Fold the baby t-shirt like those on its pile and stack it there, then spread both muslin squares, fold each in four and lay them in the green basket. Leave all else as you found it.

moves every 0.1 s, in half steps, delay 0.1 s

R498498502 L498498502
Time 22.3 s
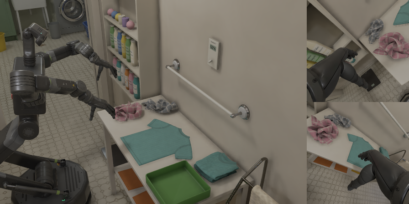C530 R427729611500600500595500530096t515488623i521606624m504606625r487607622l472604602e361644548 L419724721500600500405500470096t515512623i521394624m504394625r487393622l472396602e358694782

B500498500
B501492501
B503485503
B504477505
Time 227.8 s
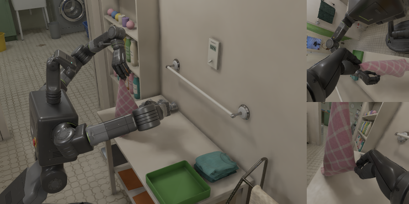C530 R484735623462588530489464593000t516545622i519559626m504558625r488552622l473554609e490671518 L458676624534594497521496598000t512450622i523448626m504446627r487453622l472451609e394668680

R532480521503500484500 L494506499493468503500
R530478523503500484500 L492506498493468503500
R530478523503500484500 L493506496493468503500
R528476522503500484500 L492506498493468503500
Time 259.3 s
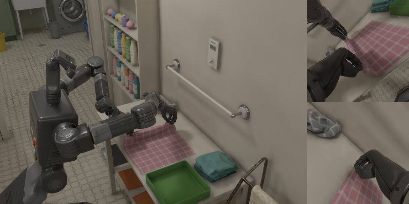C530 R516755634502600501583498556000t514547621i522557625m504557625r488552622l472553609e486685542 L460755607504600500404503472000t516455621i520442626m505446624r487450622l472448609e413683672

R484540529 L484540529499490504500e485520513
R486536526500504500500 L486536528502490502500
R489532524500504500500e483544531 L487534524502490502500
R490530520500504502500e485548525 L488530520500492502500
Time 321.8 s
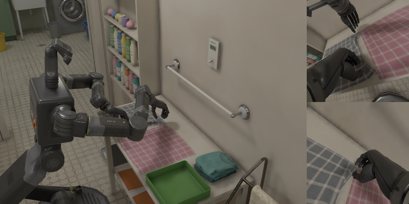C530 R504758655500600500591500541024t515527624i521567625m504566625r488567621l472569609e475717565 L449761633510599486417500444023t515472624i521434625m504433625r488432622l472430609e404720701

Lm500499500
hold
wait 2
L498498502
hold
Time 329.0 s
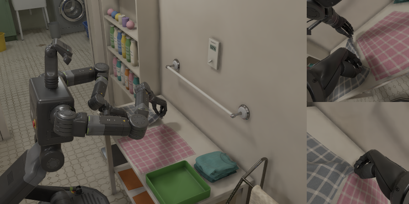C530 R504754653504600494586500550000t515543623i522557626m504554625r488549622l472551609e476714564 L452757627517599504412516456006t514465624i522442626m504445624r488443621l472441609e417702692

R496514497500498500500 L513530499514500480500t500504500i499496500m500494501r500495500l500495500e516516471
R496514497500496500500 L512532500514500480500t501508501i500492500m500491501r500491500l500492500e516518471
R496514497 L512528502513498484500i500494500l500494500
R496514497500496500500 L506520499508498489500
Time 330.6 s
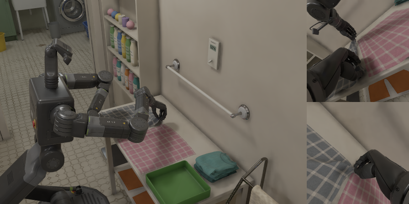C530 R503759652503600494585500553000t515543623i522557626m504554625r488549622l472551609e476717562 L449767625531594515416534459025t515473624i521433626m504433626r487433622l472431609e421710683

L483500494t500502500
hold
hold
Lt500503501
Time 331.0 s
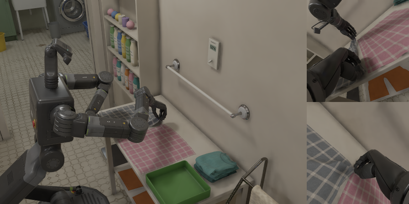C530 R503759652503600494585500553000t515543623i522557626m504554625r488549622l472551609e476717562 L447767624531594515416534459024t515472624i521433626m504433626r487433622l472431609e422711681

hold
Lt500502501i500501500
L500500502496492507500
L500502502493484515500t500501501r500501500
L501502504492480519500
R498498500 L501502504492478521500m500501500l500501500
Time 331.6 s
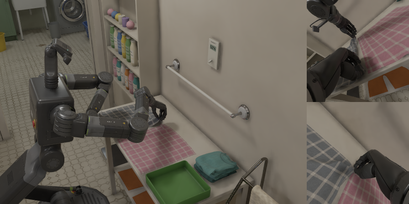C530 R503759652503600494585500553000t515543623i522557626m504554625r488549622l472551609e476717562 L447767624525596514416529453023t515471624i521434626m504433626r487433622l472431609e421712682

R496498499 L501502504490476520500e498502502
L499504504490478520500i500501500e504488501
L499504504490478518500t500503500e506478499
L499504504490478518500t500504500e506478499
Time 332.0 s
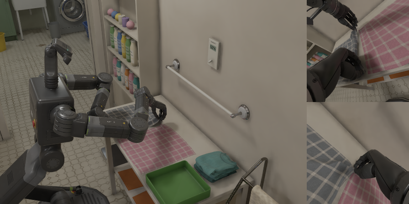C530 R503759652504600494585500553000t515543623i522557626m504554625r488549622l472551609e476717562 L447768625507599509423511437021t515470624i521434626m504434626r487434622l472432609e421712682

R498498500 L500502502493486513500e506476499
L498502502498494508500t500501501i500502500m500502500r500502500l501502500e505480497
R496498499 L498500500t500497499i500503499m500502499r500507500l500507500e505480497
L500500502500500500500t501491498i500505499m500503499r500507500e504480499
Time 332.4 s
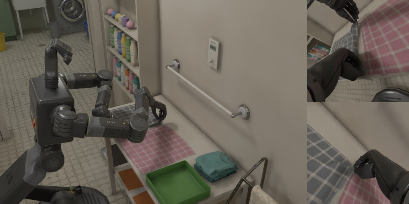C530 R503759652503600494585500553000t515543623i522557626m504554625r488549622l472551609e476717562 L447768625498600506428502431022t515472624i521435626m504435626r487434622l472432609e422708682

Lt501483495i499508497m500505498r500506500l500505500e504480499
R498498498 L502498502t502479493i499511497m500506498e504480499
L502498502t502480491i499511496m500506498e502486498
R496498499 Lt499512505i501494503m500498502
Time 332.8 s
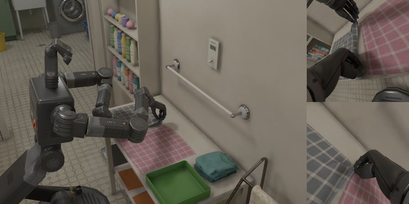C530 R502759651503600494585500553000t515543623i522557626m504554625r488549622l472551609e476717562 L447769626498600506428502430000t516456620i520444623m504440624r487441622l472439609e423704681

L500498502t499514505i501494502m500496502l500501500
L500498502t500502502i500501500m500499501r500502500l500503500
R498498500 L502498502t499500501i500502501m500502501r500501500l500501500
Lt500498501m500503501r500503500l500502500
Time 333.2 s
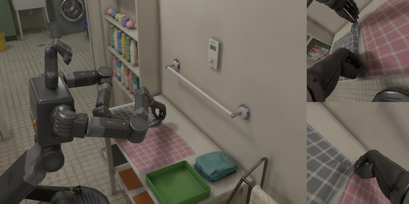C530 R502759651504600494585500553000t515543623i522557626m504554625r488549622l472551609e476717562 L447769626498600506428502431005t516461623i521442625m504441624r487443622l472441609e423703682

L502498502t500499502i500503501m500503501r500506500l500506500
Lt500497500i500505500m500504500
L500500502t500495500i500506500m500505500r500506500l501506500
Lt500494500i500506499m500505500r500505500l501505500
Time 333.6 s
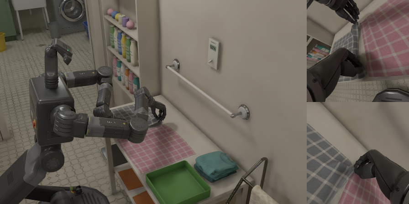C530 R502759651503600494585500553000t515543623i522557626m504554625r488549622l472551609e476717561 L448768627498600506428502431000t515460625i521446626m504445625r487448622l472446610e423703682

Li500506498m500505500
Lt500494499m500505500
Lt500493498i500504499m500501499
Lt502483493i499510496m500503497
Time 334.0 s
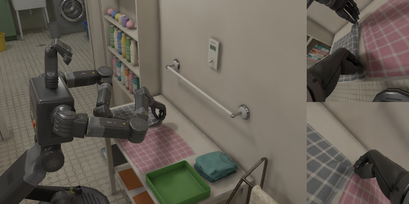C530 R502759651503600494585500553000t515543623i522557626m504554625r488549622l472551609e476717561 L448768627498600506428502431000t515458626i521449626m504450626r487453622l473451610e423703682

Lt503472487i498516493m501506496
Lt504468484i497519491m501508496
hold
Lt504472485
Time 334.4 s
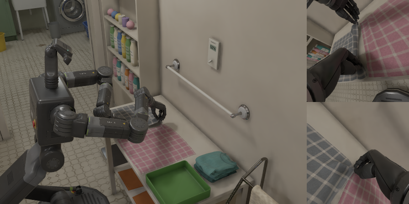C530 R502759651503600494585500553000t515543623i522557626m504554625r488549622l472551609e476717561 L448768627498600506428502431000t514452624i523449626m504450625r487453622l473451610e423703682

L498496500
R500494500 L496488499
R500492502 L496482499e500484498
R500492502 L496480497t504474486e503474496
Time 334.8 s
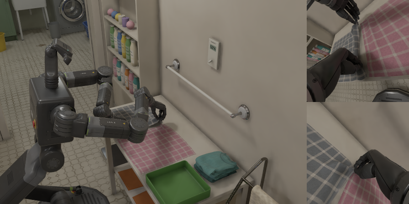C530 R503759651503600494585500553000t515543623i522557626m504554625r488549622l472551609e476717562 L448767627498600505428502431000t515451623i524449626m504450625r487453622l473451610e423702682

R500492502 L496478497498506500500e502462500
R502494502 L497474495496512499500e498460510
R502492502 L499470496496518499500
R500492502 L501470496494520499500
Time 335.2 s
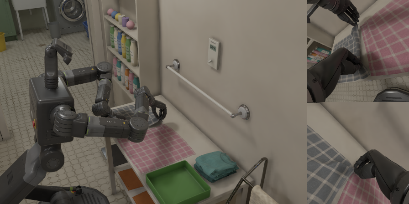C530 R503758652503600494585500553000t515543623i522557626m504554625r488549622l472551609e476717562 L447763626499600504424502435000t515451623i524449626m504450625r487453622l473451610e423696683

R500492502 L501472496494520499500
R500492502 L499470496494518499500t502492496i497508497m500503499r500496500l500498500
R500494502 L498478498496514499500t501497497i497505498m499502499l500496500
Lt500500499i498503499m499500500
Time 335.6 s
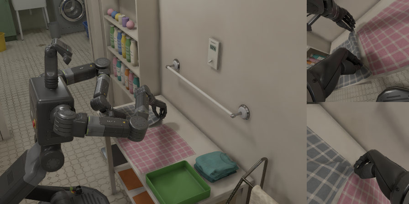C530 R503757652504600494585500553000t515543623i522557626m504554625r488549622l472551609e476716563 L448757625500600500416500446000t514453624i523448626m504450625r487451622l473450609e421691687

Lt500501499i499502499
Lt500499499
hold
Lt500497499
hold
L498504498507494504500t500501500i501500500m500498501r500498500l500498500
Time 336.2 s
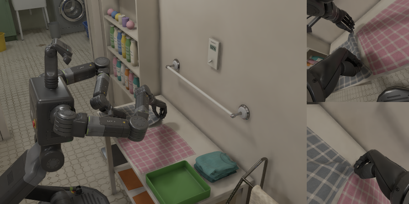C530 R503757652504600494585500553000t515543623i522557626m504554625r488549622l472551609e476716563 L448757625500600500415500447000t514456623i522448626m503450625r487449622l473447610e420690688

R498498498500498500500 L498508498515488507500t500504500i501498500m500496501r500497500l500497500
R496500497 L498512498518486510500t500512501i501489502m499493500r500490500l499492500e523498456
R496500497500498500500 L498512498518484510500t500506500i500496500m500496500r500497500l500496500e522486453
R496500499500496500500 L498510500518484510500t500508500i499493500m501493500r500494500l500494500e521480449
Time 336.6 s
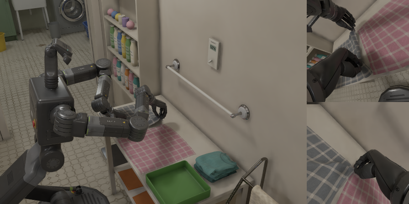C530 R503757652503600494584500554000t515543623i522557626m504554625r488549622l472551609e476716562 L448759625495600508419501442001t514461623i523444626m503446625r487445622l472443610e423691682

R496498497 L500510500519484508500t501502500i499499499m501496500r500498500l500497500e519502457
R496500497500498500500 L500512500519486508500t501507500i499493499m500492500r500493500l500493500e515532466
R498498500500498500500 L500512500518486510500t501503500i499497499m500497500r500497500l500496500e512548472
R498498500 L498512500518486510500t501507501i499493500m500493500r500493500l500492500
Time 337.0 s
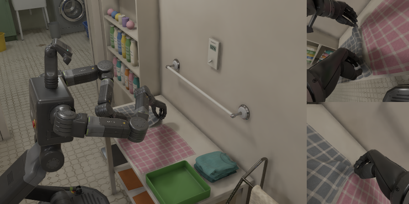C530 R503758652503600494583500555000t515543623i522557626m504554625r488549622l472551609e476716562 L448761626487597520426504433014t514468624i522439626m504439625r487439622l472437610e427691673

R496500499500498500500 L496514499516486510500t500507501i499493500m500493500r500492500l500492500
L498512500511490506500
R496498499500496500500 L498512502t500503500
R496500499 L498514502
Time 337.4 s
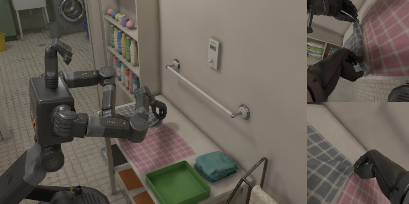C530 R503758652503600494583500556000t515543623i522557626m504554625r488549622l472551609e476716561 L447764626478593529432507427030t515476624i521430625m504431625r487430622l472428610e429697667

R496500499 L498514502
R496498497500498498500 L498512500
R496498497 L498508500
R496500499500498500500 L498506500
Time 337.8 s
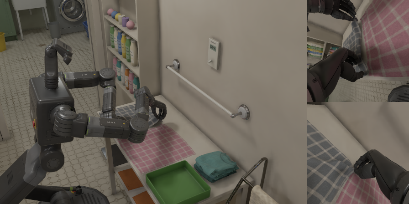C530 R502758651504600495581500558000t515543623i522557626m504554625r488549622l472551609e476717560 L447767626478593529432507427032t515477624i521430625m504430625r487429622l472427610e429699667

L500506500t500498500i500502500m500502500r500502500l500502500
R498498502 L500504502t500495500m500501500r500506500l500506500
L499500504500500498500t501489498i500505499m501503499
Lt503480495i500509498m501505499r500505500l500505500
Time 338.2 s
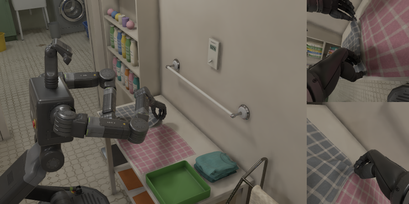C530 R502758651504600495581500559000t515543623i522557626m504554625r488549622l472551609e476717560 L447768626478593529432507427028t514474624i521431625m504431625r487433622l472431610e429700667

L501500504t503482495i500509498m500506499r500503500
L502498502502500498500t502487496i500508498m500505499r500503500l501503500
L501498504t501490497i500507499m500505499r500503500l501503500
Lt500492497i500506498m500505499r500504500l500504500
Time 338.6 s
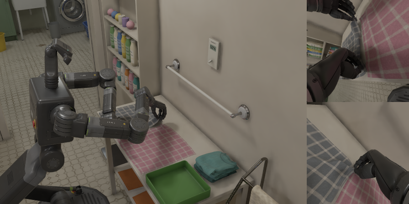C530 R502758651504600495581500559000t515543623i522557626m504554625r488549622l472551609e476717560 L448769627479593530432508427000t517454619i521442623m504438624r487437622l472435610e429700666

L499498504t498514505i500494502m500498501r500501500l500500499
L500498502500500498500t498516506i500495502m500497502r500498500l500498500
hold
L498498500t500507502l500499500
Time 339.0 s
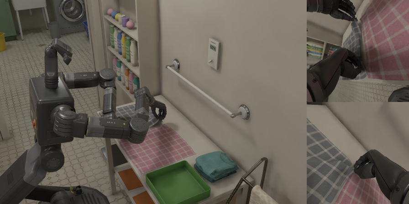C530 R502758651504600495581500559000t515543623i522557626m504554625r488549622l472551609e476717560 L448769627479593530432509427009t515462623i521439624m504438625r487439622l473436609e429699667

Lt500506501
Lt500506501
Lt501506501
Lt501506501i500499500l500499500
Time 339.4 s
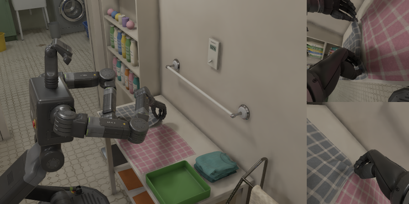C530 R502758651504600495581500559000t515543623i522557626m504554625r488549622l472551609e476717560 L448768627480593531432509427015t514467624i521438625m504437625r487437622l472435609e429699667

L496496499t501507501m500499500r500499500
L496490499l500499500
L498490500t501506500i500498500m500498500r500498500l500498500
L498492498500502500500t500499500i500499500m500499500
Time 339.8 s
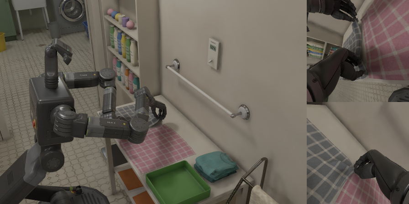C530 R502758651504600495581500559000t515543623i522557626m504554625r488549622l472551609e476717560 L448767627480593531432509427023t515474625i521437625m504436625r487436622l472434609e429699667

L497496495t500499500i500497500m500497500r500497500l500497500
L495496495502502502500t500498500i500498500m500499500r500499500l500498500
L495498495502502502500t500502500i500496500m500496500r500496499l500496500
L497498495t500499500i500499500m500499500r500500499l500499500
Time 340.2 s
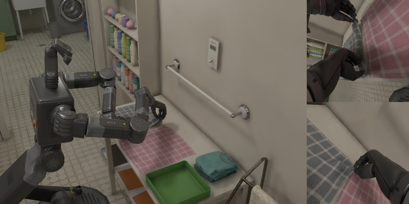C530 R502758651504600495581500559000t515543623i522557626m504554625r488549622l472551609e476717560 L448767626479593531431509428024t515473625i521434625m504434625r487434622l472431609e429699666

L497498495500502500500t500503500i500496500m500496500r500496500l500496500
L495498495500504500500
hold
L496502499
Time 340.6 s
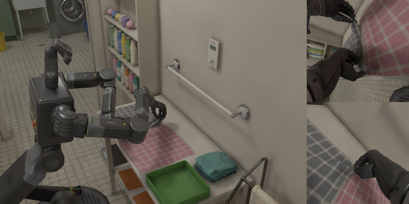C530 R502758651504600495581500559000t515543623i522557626m504554625r488549622l472551609e476717560 L447767625479592532430509429031t515476625i521430625m504430625r487430622l472427609e430699665

L498504500
L498506500
L498506500
L498506502t500498500m500501500r500501500l500501500
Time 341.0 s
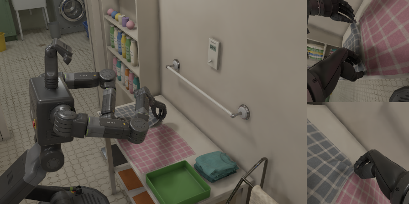C530 R502758651504600495581500559000t515543623i522557626m504554625r488549622l472551609e476717560 L447768625479592532430509429032t515476625i521430625m504430625r487429622l472427609e430699665

Li500502500m500502500r500502500l500502500
L499504504502500500500t501498500i500500501m500501500r500501500l500501500
L501504506i500501500r500503500l500504500
L501504506t501493499i500502500m500502500r500505500l500506500
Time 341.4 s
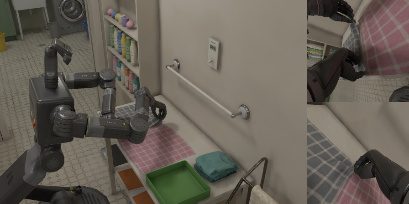C530 R502758651504600495581500559000t515543623i522557626m504554625r488549622l472551609e476717560 L448768625479592532430509430030t514476625i521430626m504431625r487431622l472428609e430700665

L501504506t502485497i500506498m500504499
L501504506503500496500t504476493i500511497m500506498
Lt504480493i500510497m500506498r500502500l500502500
R498496500 L500500502t503484494i500509498m500506499r500503500l500502500
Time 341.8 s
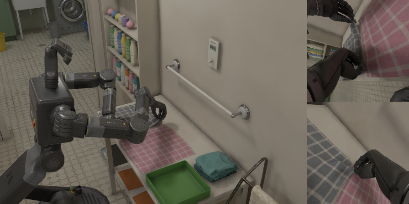C530 R502758651504600495581500559000t515543623i522557626m504554625r488549622l472551609e476717560 L448769626480592533430510430001t516454619i521440623m504437624r487436622l472434609e430700665

Lt501491496i500507498m500505499l500502500
Lt501493498r500503500l501503500
Lt500497500i499505499m500502500r500503500l501503500
Lt500501501i499503500r500503500l500503500
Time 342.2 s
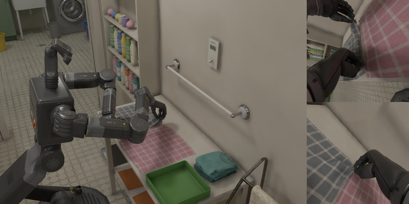C530 R502758651504600495581500559000t515543623i522557626m504554625r488549622l472551609e476717560 L448769626480592534430510430000t517450618i521441623m504441623r487439622l472437609e430700665

Lt500504502i500502500m500500501r500503500l500503500
Lt500506503i500500501m500499501
Lt500507503i500499501
L498500502t499514504i500495502m500496501r500495500l500495500
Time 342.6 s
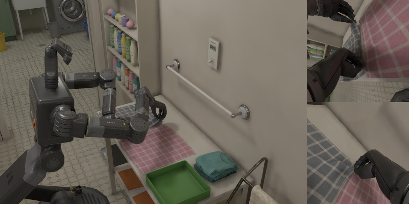C530 R502758651504600495581500559000t515543623i522557626m504554625r488549622l472551609e476717560 L449769626480592534430511430000t516455621i521442624m504441624r487443622l473441609e430700665

L498498502t499512503i501494502
L498492502t499510502i501493502
L498488502t500508501
L498482502t500505501i500499500e500484502
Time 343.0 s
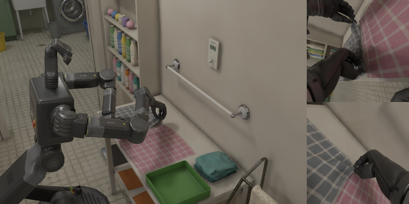C530 R502758651504600495581500559000t515543623i522557626m504554625r488549622l472551609e476717560 L448768626480592533430510430016t515468624i521436626m504438625r487438622l472436609e430699665

L498482502498504500500t500502500m500499500r500498500l500498500
L494484501496516499500e496490520
Re502496500 L491490504492528500500m500498501r500498500l500498500e490504537
L492490507489534502500m500498500e486506548
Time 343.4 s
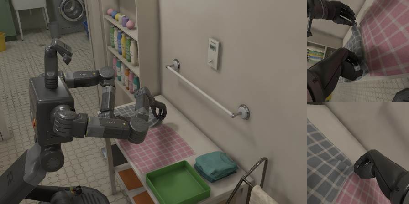C530 R502758651504600495581500559000t515543623i522557626m504554625r488549622l472551609e476717560 L448765626484593533423508437019t515471624i521436626m504437625r487436622l472434609e429697669

L492488507489536502500t500501500i500498500m500498500r500498500l500498500e484490546
L491490504490538500500e486466538
L491490504490538500500t500503500i500498500m500498500r500498500l500498500e484450536
L491492504489536502500t500502500l500498500e482460539
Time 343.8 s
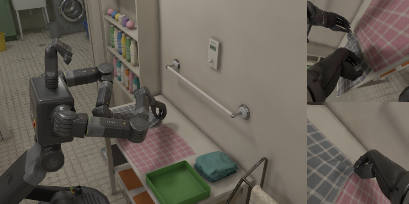C530 R502758651504600495581500559000t515543623i522557626m504554625r488549622l472551609e477716560 L447763627491595529409504459023t515472624i521434626m504434625r487434622l472432609e426692677

L492490507489536502500t500503500i500498500m500497500r500498500l500498500e476472546
L492490507489536502500m500498500l500498500e473480550
L492490507490536500500t500502500i500498500m500498500r500498500l500498500e469482551
L491492504489536502500e467484552
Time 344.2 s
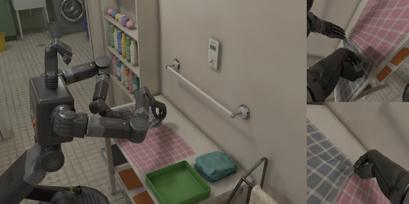C530 R502758651504600495581500559000t515543623i522557626m504554625r488549622l472551609e477716560 L446762628496597524402501481028t515475624i521432626m504432625r487432622l472430609e422687684

L493490505489536502500i500498500m500499500r500498500l500498500
L493492505489538502500m500499500l500499500
L495492505489538502500t501501500m500499500l500499500
L495496503491536502500
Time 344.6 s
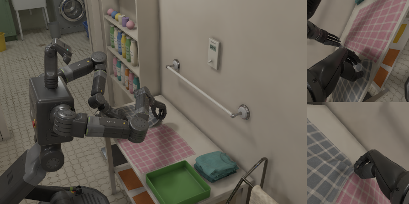C530 R502758651504600495581500559000t515543623i522557626m504554625r488549622l472551609e476716560 L445761629501599517401499511030t515475624i521430626m504430625r487430622l472428609e412684697

L496498501491536502500t500502500m500499500e463490539
L496498501491536504500t500501500
L497498504491538504500t500501500i500499500r501499500l500499500
L497498504491538504500
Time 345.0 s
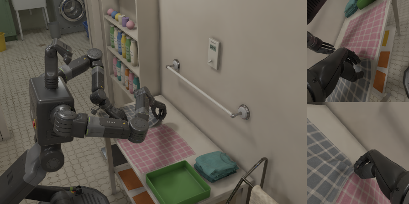C530 R502758651504600495581500559000t515543623i522557626m504554625r488549622l472551609e477716560 L445760629502599510407498537032t515477624i521430626m504429625r487429622l472427609e405682705

L498498502491536504500t500501500m500499500r500499500
L498498502491536504500e474478515
L496498501491536504500
L496498501491536504500
